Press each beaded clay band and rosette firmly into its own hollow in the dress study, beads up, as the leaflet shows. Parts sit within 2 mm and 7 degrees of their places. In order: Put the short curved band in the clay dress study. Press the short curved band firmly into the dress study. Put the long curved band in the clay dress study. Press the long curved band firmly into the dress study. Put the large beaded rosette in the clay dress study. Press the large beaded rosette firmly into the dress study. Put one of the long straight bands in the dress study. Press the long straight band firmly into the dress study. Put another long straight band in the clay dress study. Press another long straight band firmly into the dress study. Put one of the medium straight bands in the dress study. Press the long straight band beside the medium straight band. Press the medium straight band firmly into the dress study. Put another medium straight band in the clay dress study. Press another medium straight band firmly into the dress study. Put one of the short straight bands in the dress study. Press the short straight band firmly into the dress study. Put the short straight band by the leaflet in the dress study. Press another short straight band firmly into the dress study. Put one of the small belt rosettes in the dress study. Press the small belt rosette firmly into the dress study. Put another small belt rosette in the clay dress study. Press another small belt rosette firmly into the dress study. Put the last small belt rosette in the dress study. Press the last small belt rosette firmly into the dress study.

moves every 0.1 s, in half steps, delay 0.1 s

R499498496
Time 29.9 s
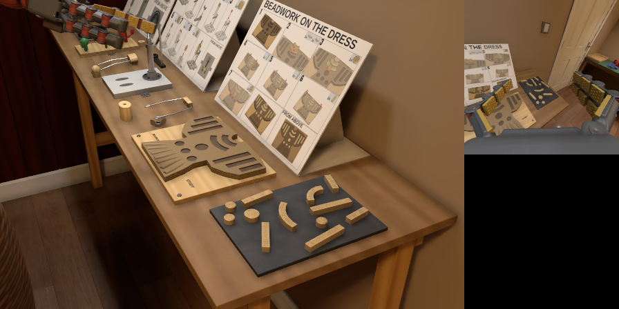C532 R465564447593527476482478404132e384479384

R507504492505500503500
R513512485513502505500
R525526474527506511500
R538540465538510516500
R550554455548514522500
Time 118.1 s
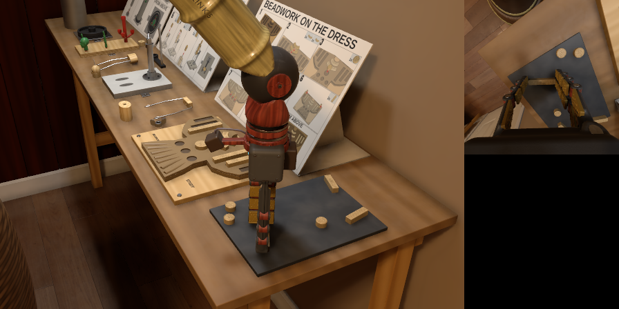C532 R515637410500600500504500600065e443494389

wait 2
R496478501
R495458505500502500500
R492438528500508498500
R482438557500516500500
R474454587500522500500
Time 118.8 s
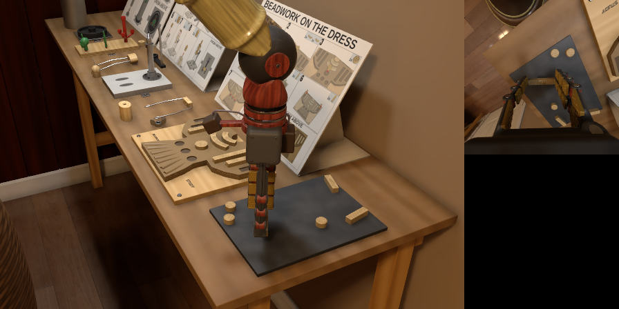C532 R514629413501600500508500600065e440490389

R469478605500526502500
R467492611500532502500
R467496611500534500500
R466496610502536500500
R466494610502538500500
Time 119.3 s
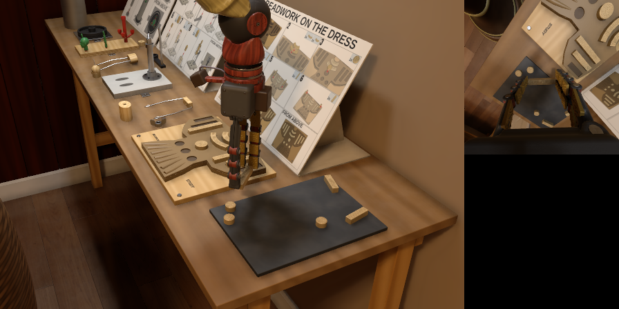C532 R506625441500600499534501594065e436488400

R466496610502540500500
R466498610502540500500
R469498611502538500500
R466498610502538500500
R468496609502538500500
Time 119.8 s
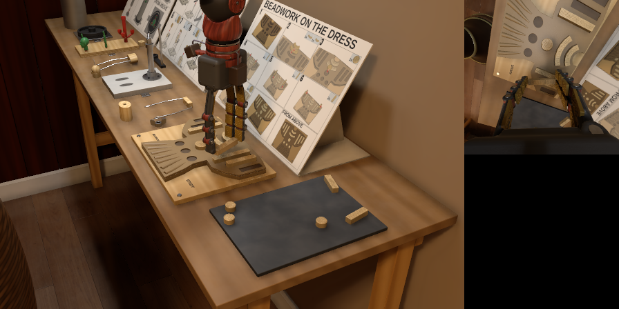C532 R498625467500600499562501578065e434491414

R468496607502536500500
R468496607502532502500
R469498603502528500500
R473500592502524500500
R478504578502518500500
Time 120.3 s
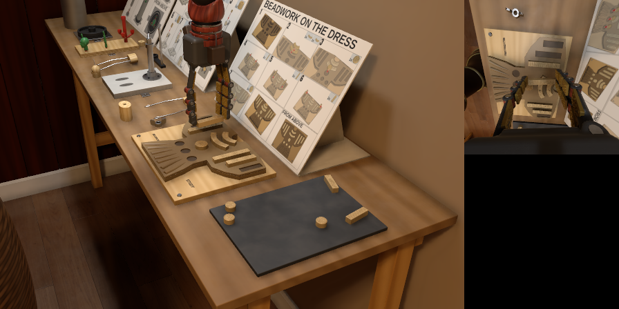C532 R489625498500600498584501554065e432498430

R482508559502514500500
R488512541504510499500
R494514520
R498512502
R499506496
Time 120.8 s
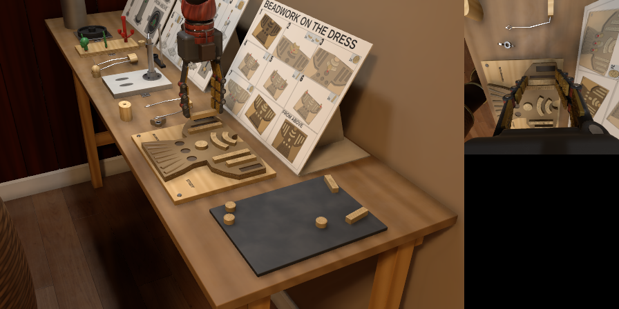C532 R485628511500600500589500546065e431503438

Re502530502
Re502528502
hold
R502496498500500500500
hold
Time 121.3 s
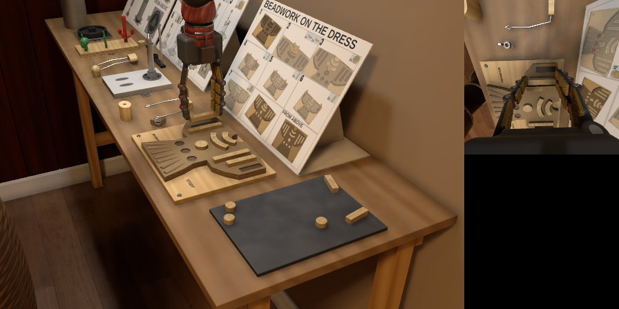C532 R485629510500600500589500546065e431506438

hold
hold
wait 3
R501496494
hold
R501496496
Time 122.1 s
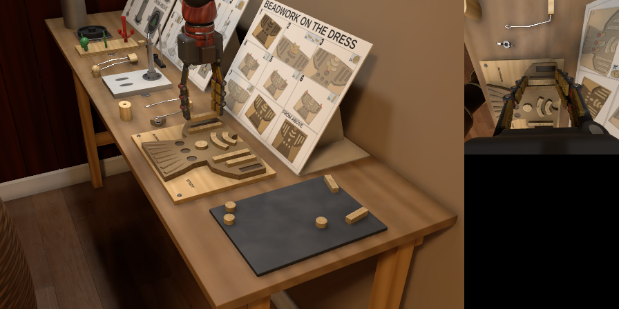C532 R485629510500600500589500546065e431506437

hold
hold
R502498498
R502500500
R504504499
R504508499
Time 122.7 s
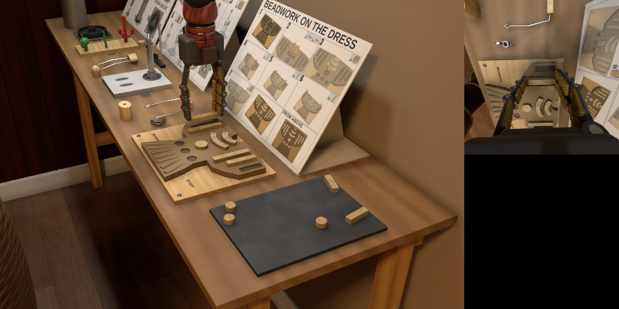C532 R486630510500600500589500546065e431506438

R502510498
R500510498
R500506498
R499504496
R499502496
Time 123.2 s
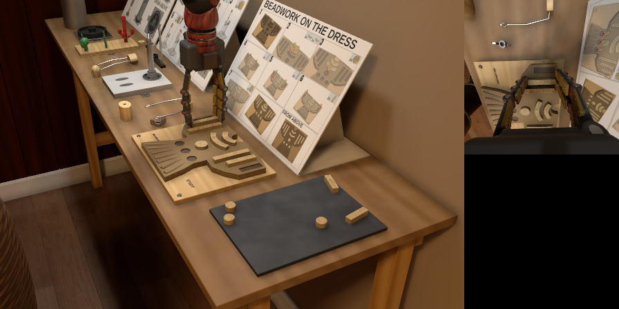C532 R486633511500600500589500546065e432508439

R499504496
hold
hold
R502496498
R502490498
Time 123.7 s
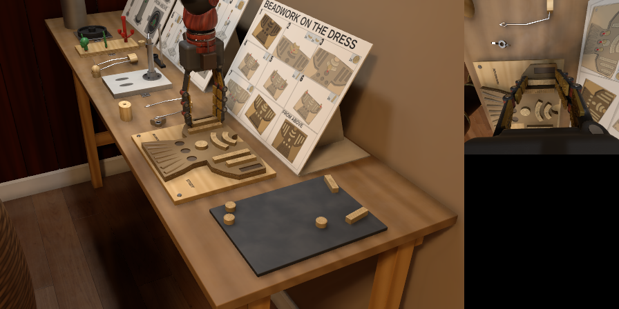C532 R486633510501600500589499546065e432508439

hold
R499492496
hold
hold
hold
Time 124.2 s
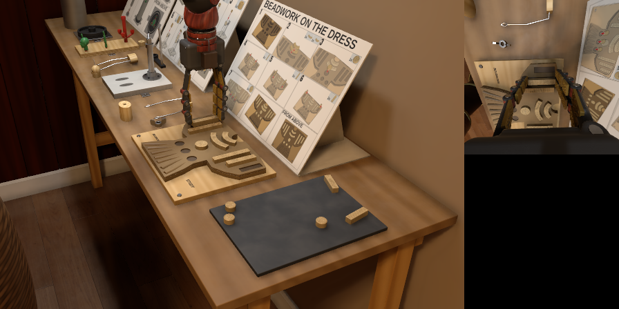C532 R486632510500600500589500546065e432508438

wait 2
R497498497
hold
R497500497
R500500498
R500502498
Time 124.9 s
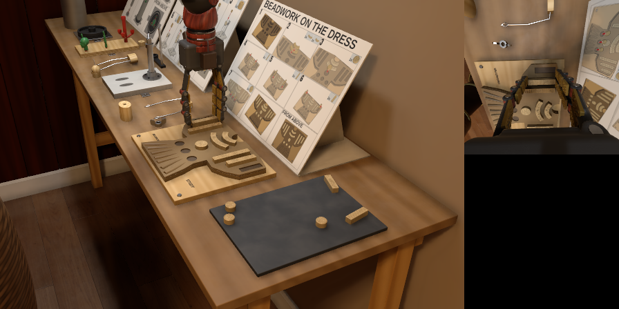C532 R486633510500600500589500546065e432508438

hold
R499498496
hold
hold
hold
R500498498500500500510
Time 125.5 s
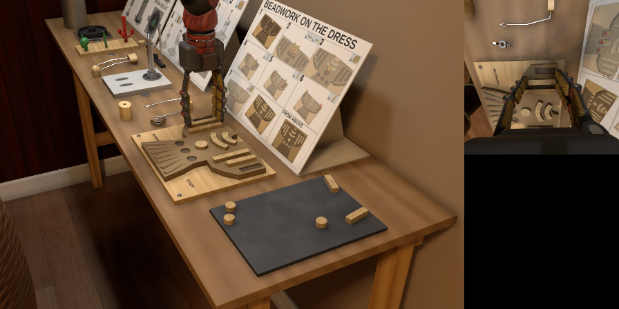C532 R486633510500600500589500546065e432508439

R500498498500500500506
hold
hold
hold
hold
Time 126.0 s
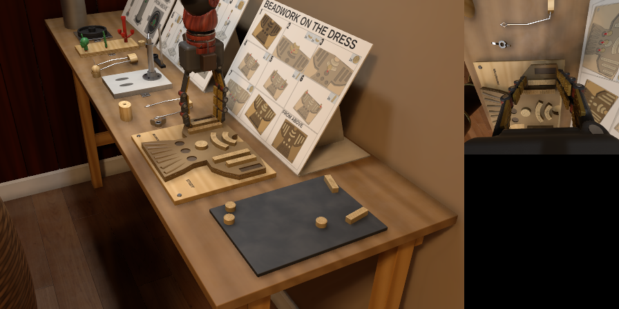C532 R486634511500600500589500546071e432508439

R499490496
R499482496
R503478497
R508482500502500498500
R517486503505500493500
R526488505506500489500
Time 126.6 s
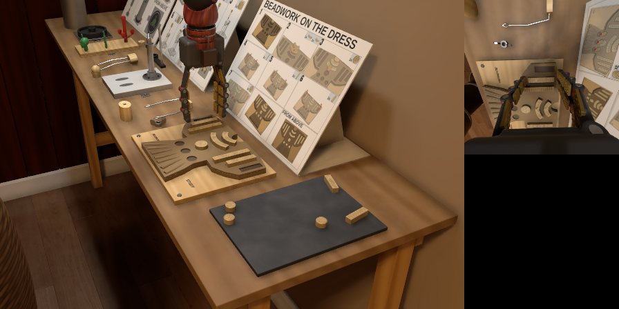C532 R486631511501600500589499546071e432507438

R530490506507500486500
R532492505507500486500
R528496504506500489500
R521498504504500491500
R510502500
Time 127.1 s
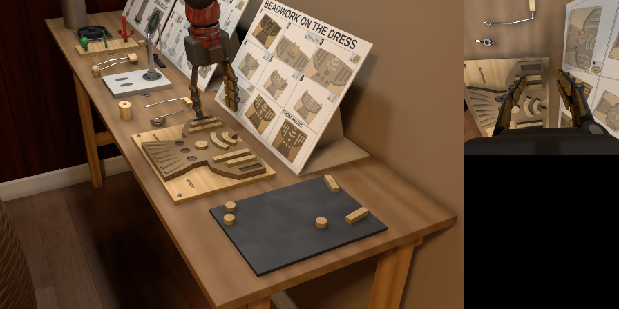C532 R494629513511599506588487545071e431506437

R504504499
R499506496502500498500
R499508496
R497508495
R497510495
